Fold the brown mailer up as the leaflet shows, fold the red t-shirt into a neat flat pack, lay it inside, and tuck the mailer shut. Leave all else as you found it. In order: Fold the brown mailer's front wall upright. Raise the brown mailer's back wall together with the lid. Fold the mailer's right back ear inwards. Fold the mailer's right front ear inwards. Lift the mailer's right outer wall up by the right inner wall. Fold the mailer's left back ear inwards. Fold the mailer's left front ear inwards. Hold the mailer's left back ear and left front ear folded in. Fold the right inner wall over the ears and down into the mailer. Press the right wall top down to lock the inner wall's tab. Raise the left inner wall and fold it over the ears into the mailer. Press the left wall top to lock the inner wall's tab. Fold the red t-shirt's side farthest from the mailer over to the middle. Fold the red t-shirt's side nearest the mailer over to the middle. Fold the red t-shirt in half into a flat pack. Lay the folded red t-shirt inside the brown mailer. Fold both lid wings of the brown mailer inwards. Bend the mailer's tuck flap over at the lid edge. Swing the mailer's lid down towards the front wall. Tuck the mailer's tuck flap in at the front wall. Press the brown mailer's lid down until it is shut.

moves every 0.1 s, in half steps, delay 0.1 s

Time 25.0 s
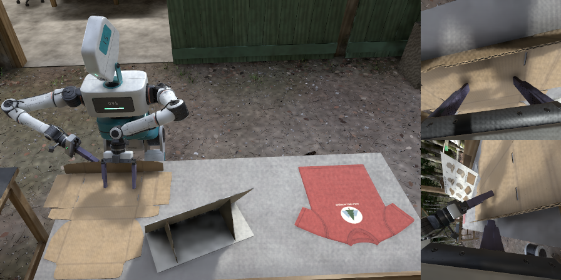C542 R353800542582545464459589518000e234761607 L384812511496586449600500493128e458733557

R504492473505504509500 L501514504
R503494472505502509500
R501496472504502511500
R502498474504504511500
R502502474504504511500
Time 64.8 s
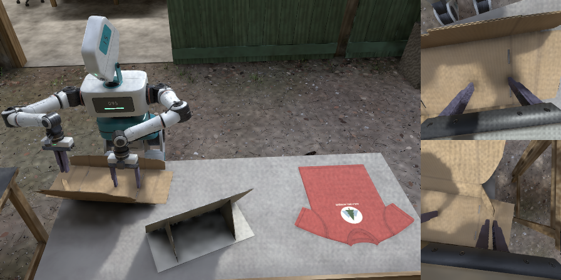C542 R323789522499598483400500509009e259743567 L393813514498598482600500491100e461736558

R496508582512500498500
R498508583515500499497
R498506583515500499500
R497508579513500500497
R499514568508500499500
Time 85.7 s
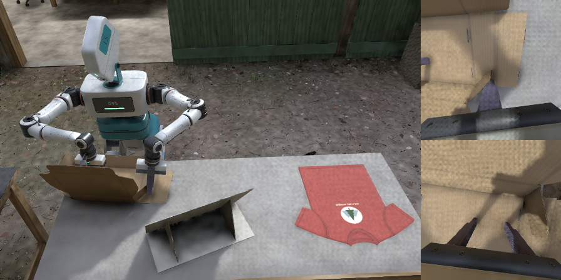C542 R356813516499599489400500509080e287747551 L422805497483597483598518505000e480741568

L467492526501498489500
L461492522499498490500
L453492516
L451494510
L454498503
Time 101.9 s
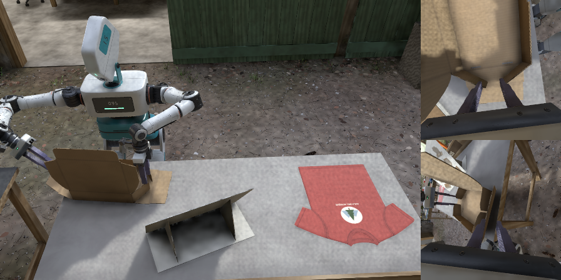C542 R305791528572568484431572496029e234756609 L418800513500600492509508599051e475729568

R513536496499500492500
R512534498500500494500
R506522498499500496500
hold
R500500500500500500500
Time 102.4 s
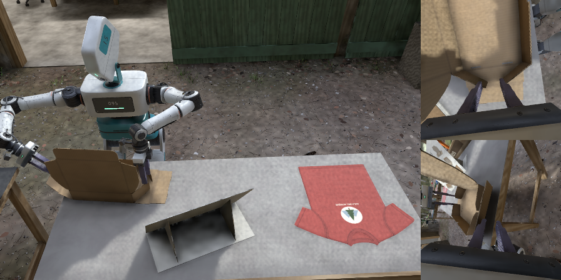C542 R307799527576563484435576495029e234757610 L418800513500600492509508599051e475729568

hold
R502500499500500500503
R509494497501500502500
R516486497501500502504
R520482497
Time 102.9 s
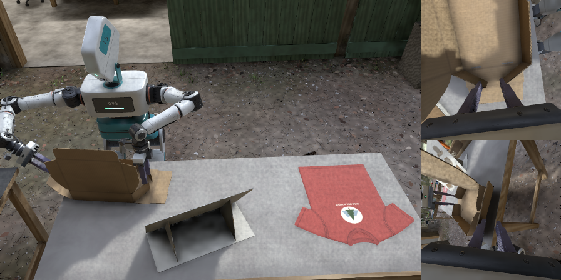C542 R308798527575564484435576495029e234757609 L418800513500600492509508599051e475729568

R520484497501500502506
R520484496
R520484497501500502504
R525486498501500502500
R528486497501500504504
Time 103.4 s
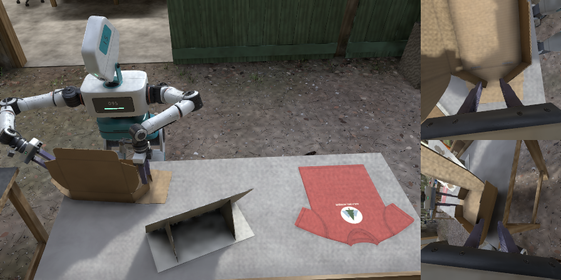C542 R315793526574565484433574496039e235757605 L418800514500600492509508599051e475729568

R530486494
R530488494499502504505
R528490497500502506500e504492480
R528490497500500506504e507490477
R530492496502500506500
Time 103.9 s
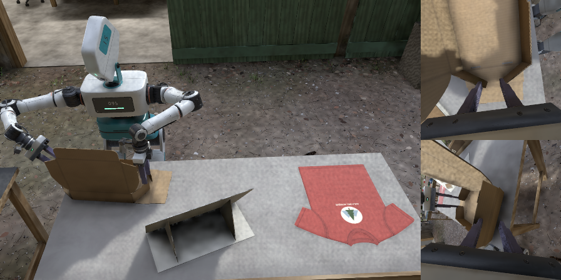C542 R323789526570569483429571496051e236756599 L418800514500600492509508599051e475729568

R528494497502502506504
R528498495500502506500
R528502495500500506503
R528504495500500506500
R527506497500500506500
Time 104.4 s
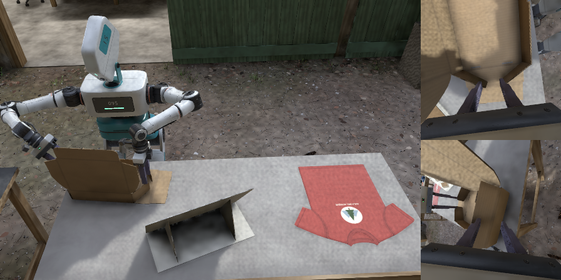C542 R331789525566574483425566498058e239755592 L418800514500600492509508599051e475729568

R525508498502500506500
R524508496502502506504
R524508496500502506500
R524508496500500506500
R522506497502500506500
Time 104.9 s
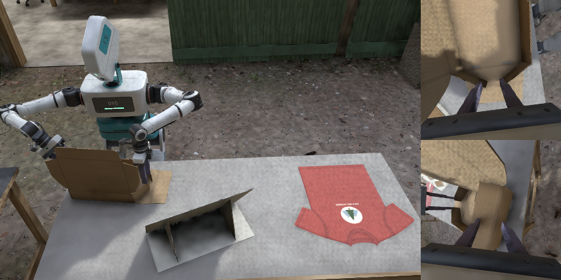C542 R337791524561578483421561499062e243754586 L418800514500600492509508599051e475729568

R520502497501500504500
R518502498499500504500
R516504499501500504500
R513506500501500504500
R508510499499502504503
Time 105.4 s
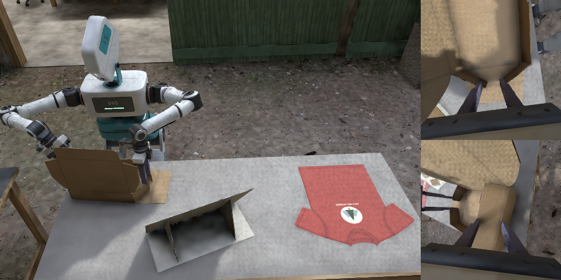C542 R341791524557580483418558500062e245753581 L418800514500600492509508599051e474729568

R510512499499500504500
R512512498501500504504
R510512499
R508514499501500502500
R508518499501500504500
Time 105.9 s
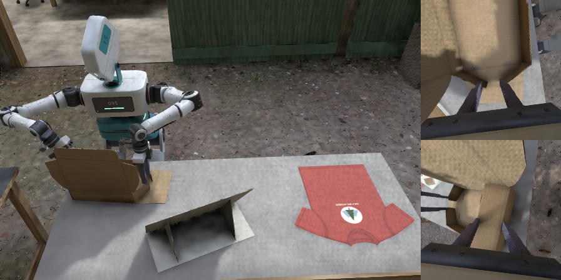C542 R341793524553583483416554500067e247753579 L418799513500600492509508599051e475729568

R508520499501500504500e508496491
R510524499502500506500e509494489
R510528499503502509500
R509530501502502512500
R509530501501502510500
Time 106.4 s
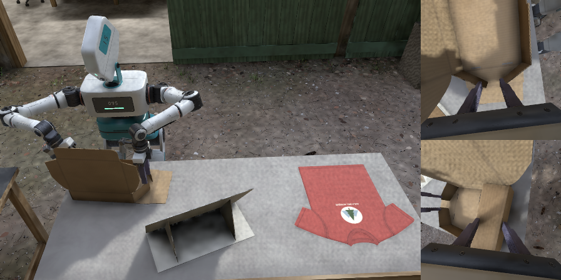C542 R342797523545588483411546502067e250750575 L418799514500600492509508599051e475729568

R509522501502500506500
R506516500
hold
hold
hold
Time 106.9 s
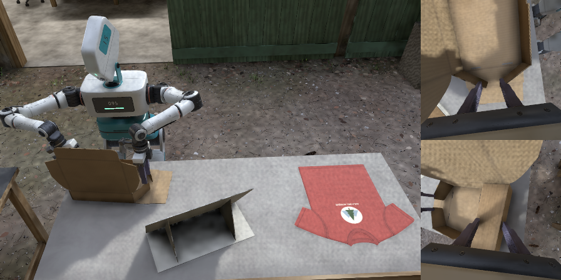C542 R342798524542589483410543503067e251750574 L418799514500600492509508599051e475729568

R506510500501500504497
R506510500503502509496
R506508500504502511500
R505508503504500511500
R505506503504500511500
